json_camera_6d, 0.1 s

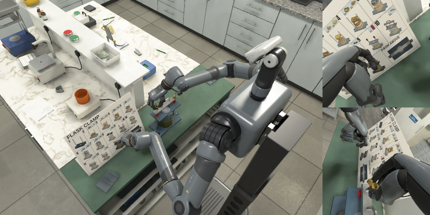R -25 -7 1352, 0 62 78, -95 23 -19, 12, tips 16 31 124, 25 60 124, 6 60 124, -13 42 57. L -157 204 1314, -1 63 78, 70 55 -44, 19, tips 17 -21 108, 26 -71 109, 6 -44 75, -13 -40 67. Base. Camera 2180, 0 -63 -78
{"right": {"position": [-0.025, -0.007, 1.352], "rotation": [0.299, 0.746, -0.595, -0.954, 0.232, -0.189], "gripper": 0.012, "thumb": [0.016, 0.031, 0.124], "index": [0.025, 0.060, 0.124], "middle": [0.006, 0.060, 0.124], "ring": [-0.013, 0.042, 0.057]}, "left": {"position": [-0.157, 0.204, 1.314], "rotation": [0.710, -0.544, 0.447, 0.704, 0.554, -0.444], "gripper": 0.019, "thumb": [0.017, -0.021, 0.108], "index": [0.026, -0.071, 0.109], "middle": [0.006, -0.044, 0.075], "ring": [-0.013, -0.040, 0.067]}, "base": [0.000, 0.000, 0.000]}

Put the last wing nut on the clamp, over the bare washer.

{"right": {"position": [-0.025, -0.007, 1.352], "rotation": [0.297, 0.747, -0.594, -0.955, 0.229, -0.188], "gripper": 0.000, "thumb": [0.018, 0.046, 0.119], "index": [0.024, 0.053, 0.122], "middle": [0.006, 0.052, 0.120], "ring": [-0.013, 0.043, 0.056]}, "left": {"position": [-0.157, 0.204, 1.314], "rotation": [0.710, -0.544, 0.447, 0.704, 0.554, -0.444], "gripper": 0.019, "thumb": [0.017, -0.021, 0.108], "index": [0.026, -0.071, 0.109], "middle": [0.006, -0.044, 0.074], "ring": [-0.013, -0.040, 0.066]}, "base": [0.000, 0.000, 0.000]}
